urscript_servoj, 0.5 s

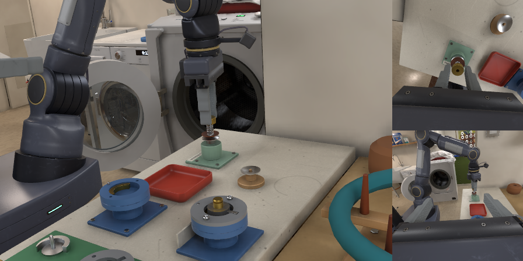R joints 13 15 5 95 55 96 68, 399 -115 274, -18 97 -15, 98 17 -3, 110. L joints 0 15 0 98 -22 68 -151, 439 270 94, 1 0 -100, 35 -94 0, 31. Torso joints 434. Camera 975 -435 368, -60 74 -32, 79 60 -8
servoj([0.2303, 0.2680, 0.0889, 1.6634, 0.9653, 1.6761, 1.1917]) # right
rq_move(0) # right
servoj([-0.0077, 0.2632, -0.0022, 1.7094, -0.3809, 1.1878, -2.6302]) # left
rq_move(184) # left
set_torso([0.434])

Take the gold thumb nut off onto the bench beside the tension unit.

servoj([-0.0438, 0.2652, -0.0429, 1.7072, -0.3716, 1.1885, -2.3151]) # left
rq_move(255) # left
